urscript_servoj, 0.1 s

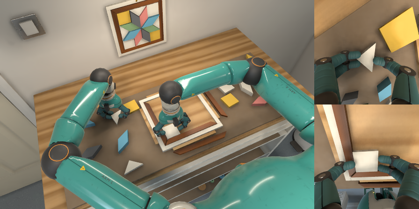R joints 116 24 -70 91 -88 95 2, 422 98 30, 0 0 -100, 1 -100 0, 48, tips 0 -33 132, 12 32 131, -12 32 131. L joints 113 70 -85 83 -79 85 -83, 585 279 18, -1 0 -100, -51 -86 0, 25, tips 0 22 129, 12 -20 131, -12 -21 131. Torso joints 392. Base. Camera 42 270 778, 56 -18 -81, -39 -92 -6
servoj([2.0300, 0.4197, -1.2136, 1.5938, -1.5365, 1.6569, 0.0321]) # right
rq_move(158) # right
set_thumb([0.000, -0.033, 0.132]) # right
set_index([0.012, 0.032, 0.131]) # right
set_middle([-0.012, 0.032, 0.131]) # right
servoj([1.9714, 1.2139, -1.4820, 1.4424, -1.3773, 1.4753, -1.4532]) # left
rq_move(204) # left
set_thumb([0.000, 0.022, 0.129]) # left
set_index([0.012, -0.020, 0.131]) # left
set_middle([-0.012, -0.021, 0.131]) # left
set_torso([0.392])
set_base([0.000, 0.000, 0.0000])

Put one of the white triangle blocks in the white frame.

servoj([2.0385, 0.4208, -1.2080, 1.5921, -1.5279, 1.6647, 0.0325]) # right
rq_move(153) # right
set_thumb([0.000, -0.035, 0.133]) # right
set_index([0.012, 0.031, 0.131]) # right
set_middle([-0.012, 0.031, 0.130]) # right
servoj([1.9842, 1.2178, -1.4756, 1.4433, -1.3716, 1.4929, -1.4564]) # left
rq_move(234) # left
set_thumb([0.000, 0.019, 0.128]) # left
set_index([0.012, -0.018, 0.129]) # left
set_middle([-0.012, -0.018, 0.129]) # left
set_base([0.000, 0.000, 0.0001])
